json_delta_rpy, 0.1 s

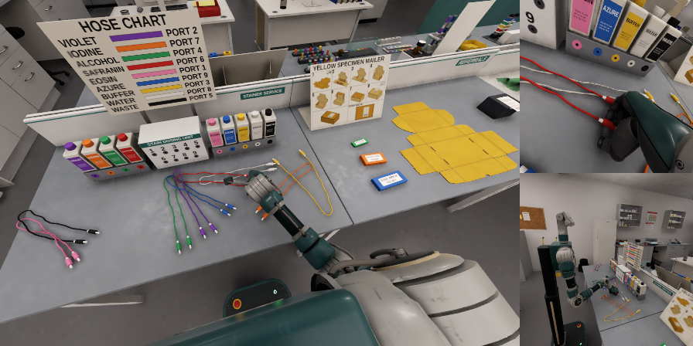R 509 -79 815, 7 20 -98, 93 -37 -1, 3, tips 18 33 106, 19 59 107, 6 43 74, -10 40 66, -21 39 59. Base. Head -15 56. Camera 120 -21 1512, 54 -14 -83, -26 -97 0

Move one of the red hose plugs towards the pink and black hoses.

{"arm": {"position": {"x": -0.1, "y": -0.2, "z": 2.8}, "grip": 0.00, "thumb": {"thumb_x": 1.0, "thumb_y": 5.4, "thumb_z": -3.1}, "index": {"index_x": 1.4, "index_y": -5.3, "index_z": -3.7}, "middle": {"middle_x": 0.0, "middle_y": 0.1, "middle_z": -1.2}, "ring": {"ring_x": 0.0, "ring_y": 0.0, "ring_z": -1.0}, "little": {"little_x": 0.5, "little_y": 0.0, "little_z": -1.1}}}
